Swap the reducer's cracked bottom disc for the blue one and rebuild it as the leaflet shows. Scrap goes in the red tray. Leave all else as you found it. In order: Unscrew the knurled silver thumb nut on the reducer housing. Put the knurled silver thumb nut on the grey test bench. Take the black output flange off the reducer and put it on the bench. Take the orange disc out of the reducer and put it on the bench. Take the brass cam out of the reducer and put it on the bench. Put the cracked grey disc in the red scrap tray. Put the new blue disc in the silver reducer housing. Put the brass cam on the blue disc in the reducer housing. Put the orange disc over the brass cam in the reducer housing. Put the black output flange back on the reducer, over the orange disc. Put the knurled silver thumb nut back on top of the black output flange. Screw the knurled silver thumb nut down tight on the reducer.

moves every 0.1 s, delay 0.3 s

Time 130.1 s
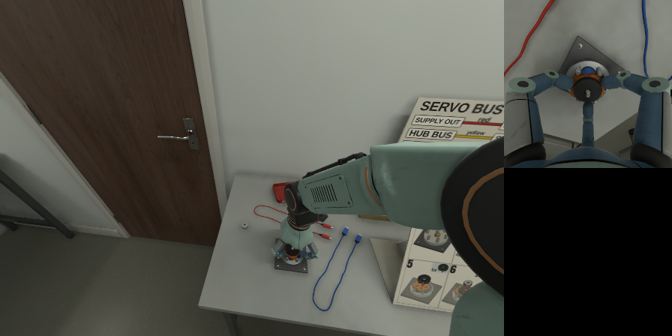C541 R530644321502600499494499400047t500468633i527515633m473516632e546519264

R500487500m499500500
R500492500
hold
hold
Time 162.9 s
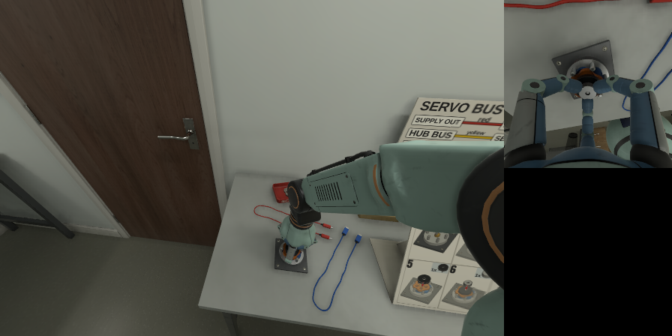C541 R530642321500600500558500419019t500482632i515509632m484508632e547518262

R500500500500456500500
R500500500500448500500
R500500500500446500500
R500500500500445500500i501501500
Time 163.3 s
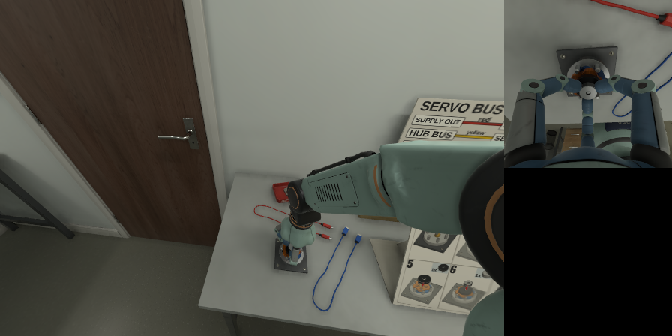C541 R530642321500600501585501448024t500479632i517511633m482509632e547518262

R500500500500444500500m499500500
R500500500500444500500
R500500500500445500500m499501500
R500500500500445500500
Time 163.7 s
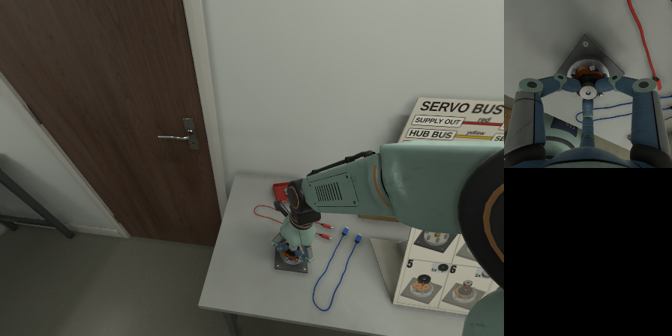C541 R535643324500600500599500516026t500479632i518510633m482510633e552519264

R500500500500444500500
R500500500500445500500
R500500500500445500500
R500500500500445500500
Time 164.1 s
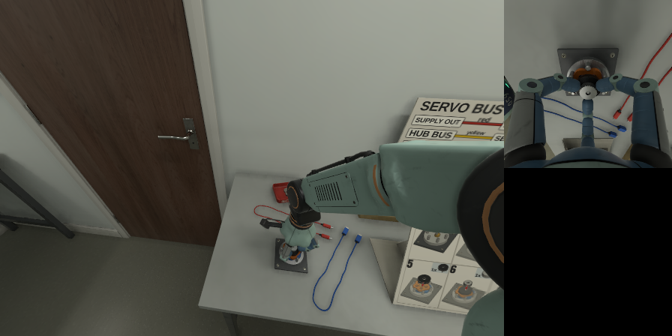C541 R536643324500600500553500585027t500479632i519511633m481511633e552519264

R500500500500444500500
R500500500500445500500
R500500500500445500500
R500500500500445500500
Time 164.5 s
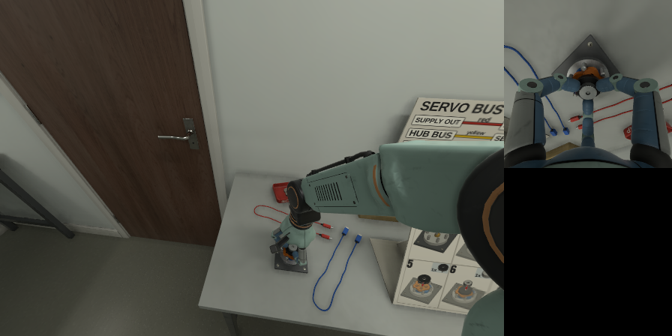C541 R530642321500600500461500592028t500479632i519511633m481511633e547518262

R500500500500444500500
R500500500500444500500
R500500500500444500500
R500500500500444500500
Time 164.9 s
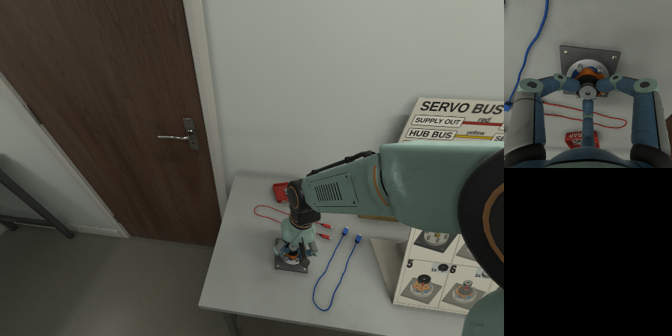C541 R530642321500600500406500533028t500479632i519511633m481511633e547518262

R500500500500445500500
R500500500501446500500
R500500500501456500500
R500500500500467500500
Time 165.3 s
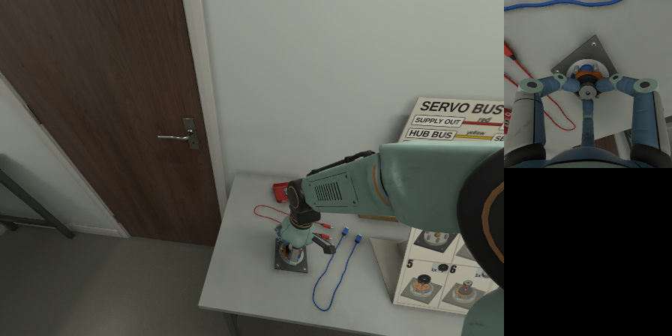C541 R530642321500600500408500461028t500479632i519511633m481511633e547518262

R500500500500482500500
hold
hold
hold
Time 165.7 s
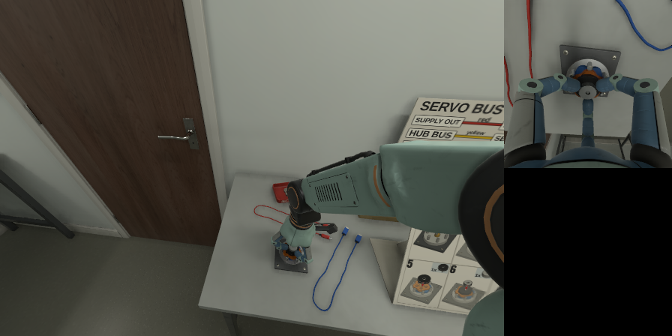C541 R535643324500600500452500412028t500479632i519511633m481511633e552519264

R500500500500504500500t500505500i496497500m504497500
R500500500500509500500
R500500500500520500500i496497500m504498500
R500500500500532500500t500499500i499500500m501500500
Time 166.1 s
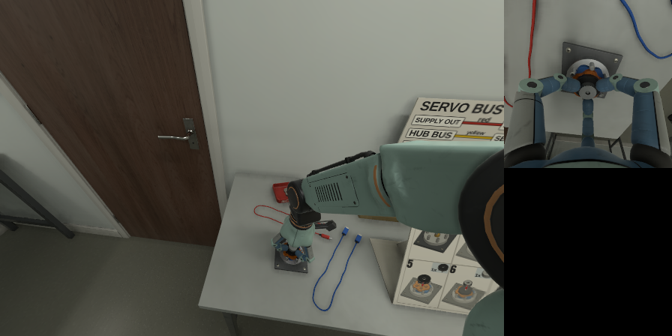C541 R536643324500600501457500410028t500479632i519511633m481511633e552519264

R500500500500542500500t500502498i496498497m504498497
R500500500499549500500t500505497i492496495m507495495
R500500500499552500500t500507496i490495494m509494494
R500500500500554500500
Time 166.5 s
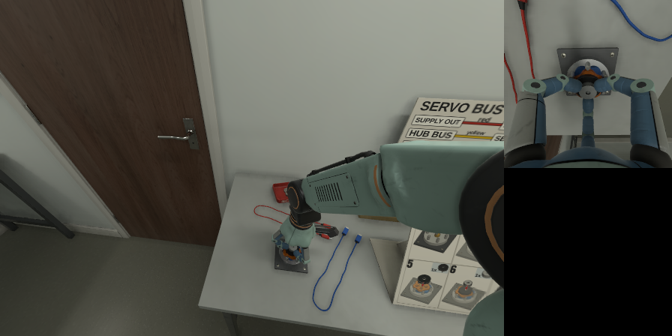C541 R530642321500600501432500426022t500481633i517509633m484510633e547518262

R500500500500553500500m507494495
R500500500500553500500
R500500500500552500500
R500499500500553500500
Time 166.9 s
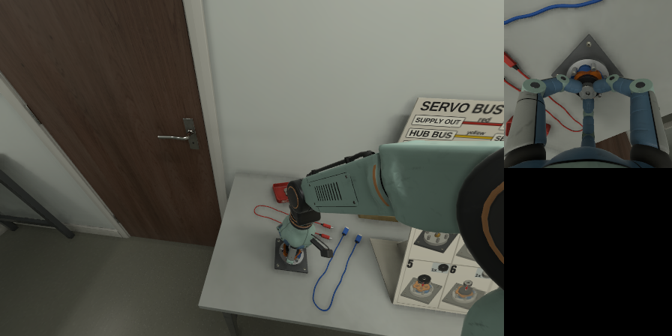C541 R530642321500600500400500494019t500482632i515508632m485510632e547518262

R500499500500553500500
R500500500500554500500
R500500500500553500500
R500500500500554500500
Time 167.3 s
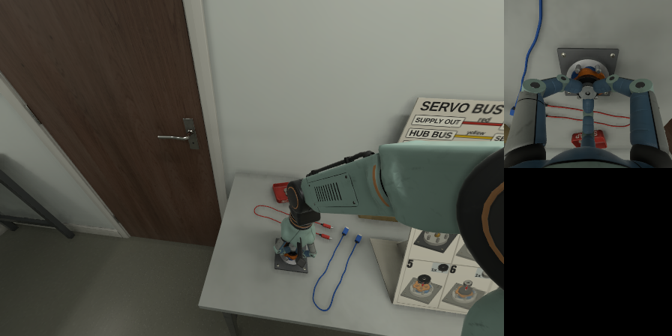C541 R530642321500600500426500567019t500482632i515508632m485509632e547518262

R500500500500553500500
R500499500500553500500
R500499499500553500500
R500500499500553500500
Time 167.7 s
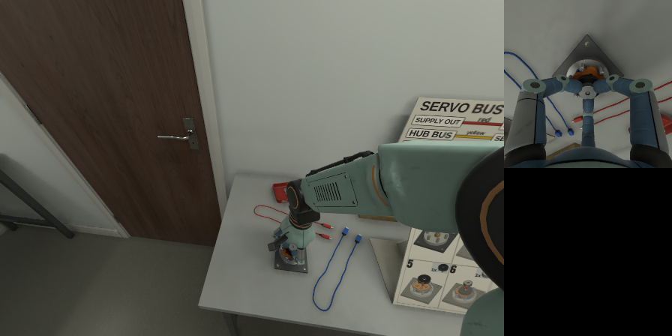C541 R530642321500600500498500600019t500482632i515508632m485509632e547518262

R500500499500553500500i492496495m507493495
R500499500500552500500
R500499500500542500500
R500500499500531500500
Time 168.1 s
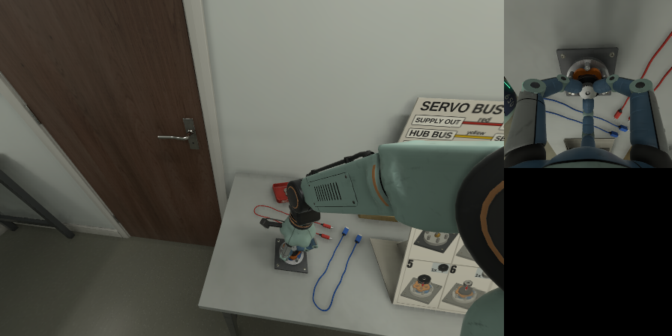C541 R530642321500600500570500571019t500482632i515508632m485509632e547518262

R500500499500517500500
hold
Ri489499494m505491495
hold
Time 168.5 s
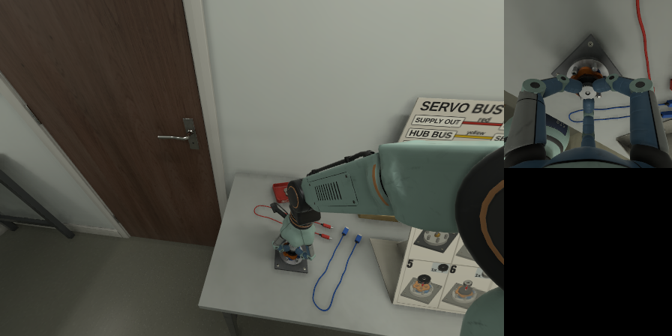C541 R530642321500600500599500512019t500482632i516507632m486510632e547518262

R500500500500501500500t500507496i487498493m506490494
R500499500500505500500t500512492i482495487m512487488
R500498500500512500500t500513491i480494486m514486487
R500497500500524500500m514485486
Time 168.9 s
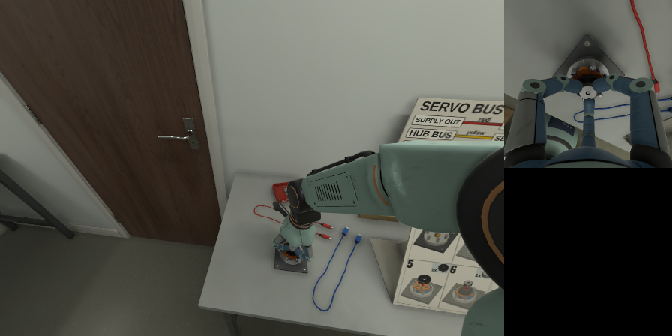C541 R530642321500600500599500510019t500482632i516507632m486510632e547518262

R500497500500536500500
R500497500500542500500i479494485
R500497500500540500500
R499497500500525500500i478498485m513482485
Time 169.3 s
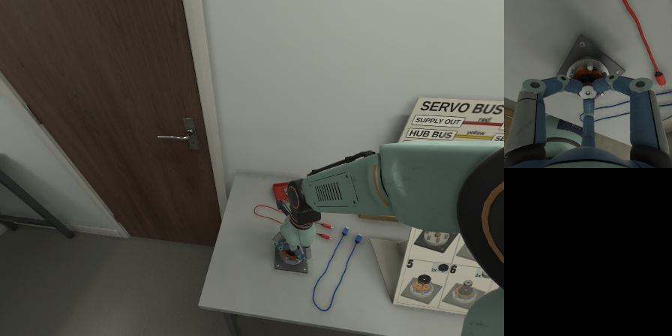C541 R530642321500600500600500491019t500482632i516507632m486510632e547518262

R499497499t500513491m512480485
hold
Ri478500486m511478485
Rt500510493i483497489m511484488
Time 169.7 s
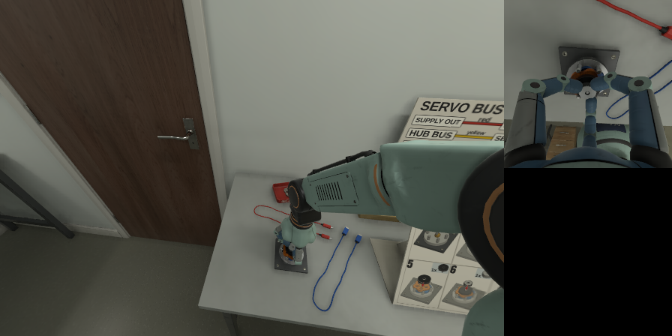C541 R530642321499600500582500443019t500482632i517503632m487513632e547518262

Rt500504498i494500497m504494497
Rt500499500i501500500m500502500
Rt500497500i503502500m498503500
Rt500495500i504503500m496503500
Rt500486500i510510499m487504499
Rt500490501i508510500m489502500
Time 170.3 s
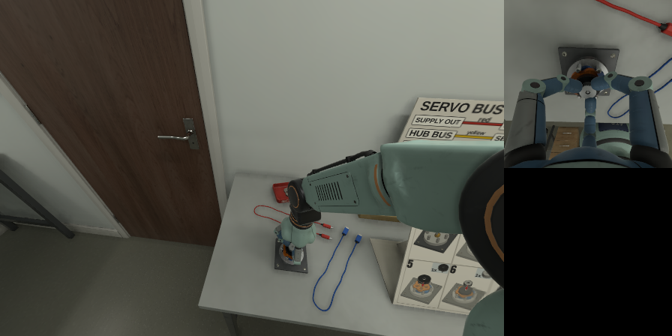C541 R530641321499600500581501442022t500481633i519504633m487514633e547518261

Rt500494500i505508500m491500500
hold
Ri499501500
R500499500
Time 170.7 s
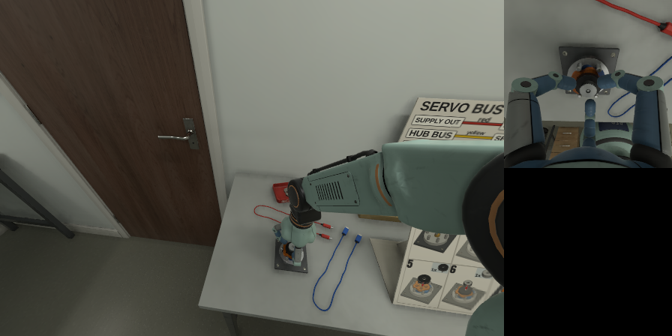C541 R535643324499600500581501441041t500470633i526511632m477516632e552519264

R500497500
R500494500
R500486500
R500477500
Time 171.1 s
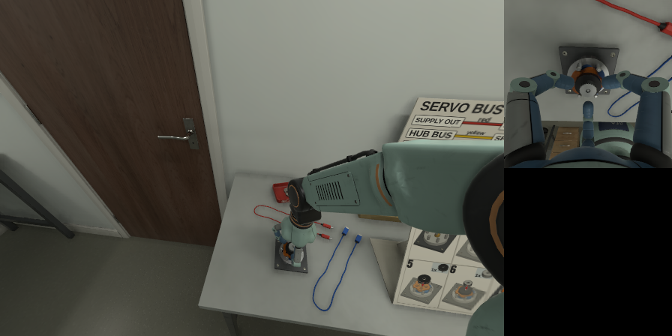C541 R530641321499600500581501442045t500470633i526515632m474516632e547517261

R500467500
R500462500
R500464500
R500469501
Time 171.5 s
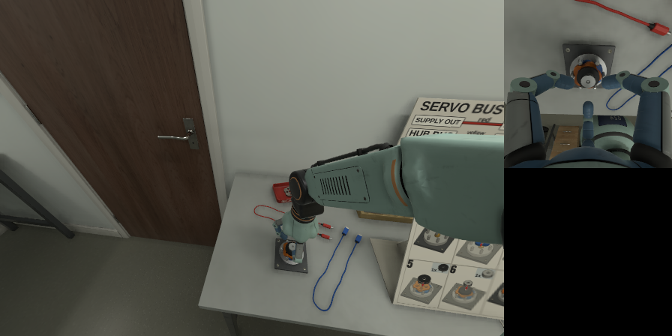C541 R530633321499600500581501442044t500470633i526515632m474516632e548515257

R500479500
R500487500
R500494500
hold
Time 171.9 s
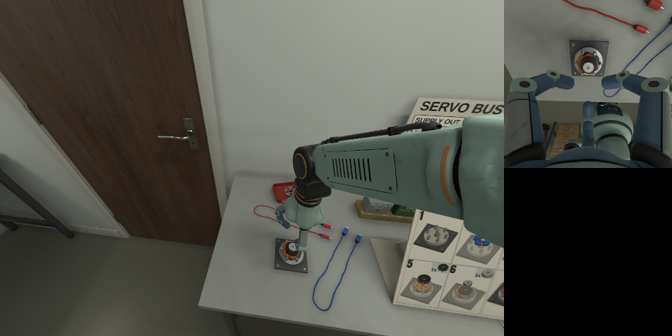C541 R535619324499600501581501441044t500470633i526515632m474516632e555513250

hold
hold
hold
hold
